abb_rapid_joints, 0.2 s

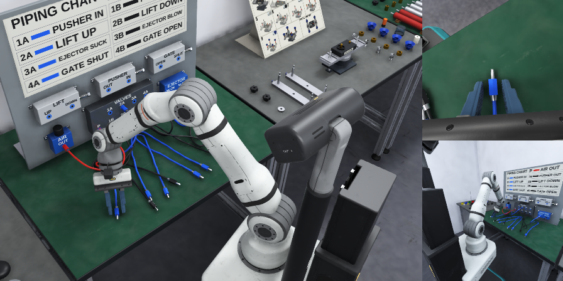R joints -9 33 105 26 64 -143, 498 160 16, -36 34 -87, 69 72 -1, 28. Torso joints 350. Base. Camera -219 809 1222, 37 -62 -69, -83 -55 4
MoveAbsJ [-9.1,32.7,104.8,26.1,64.3,-142.9], vmax, fine, tool0;
g_MoveTo 28.3;
Set_torso [350.5];
Set_base [0.0,0.0,0.0];

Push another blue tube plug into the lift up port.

MoveAbsJ [-9.2,33.0,104.8,26.1,64.1,-143.0], vmax, fine, tool0;
Set_base [-0.1,0.0,0.0];
